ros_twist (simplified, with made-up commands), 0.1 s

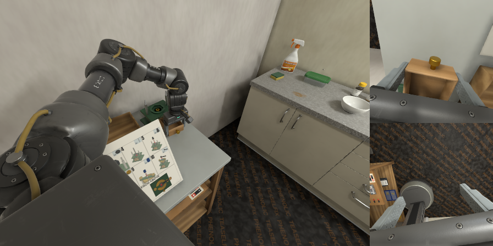R 516 -366 1165, 0 0 -100, 0 -100 0, 110. L 527 496 900, 2 11 -99, -97 25 1, 90. Base. Head 42 44. Camera 112 56 1522, 53 48 -70, 67 -74 0

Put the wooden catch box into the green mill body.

right_twist: {linear: {x: 0.000, y: 0.000, z: 0.000}, angular: {x: 0.00, y: 0.00, z: 0.00}}
right_gripper: {position: 0.110}
left_twist: {linear: {x: 0.000, y: 0.016, z: -0.121}, angular: {x: 0.00, y: 0.00, z: 0.00}}
left_gripper: {position: 0.080}
cmd_vel: {linear: {x: 0.000, y: 0.000}, angular: {z: 0.00}}
head: {pan: 0.00, tilt: 0.00}
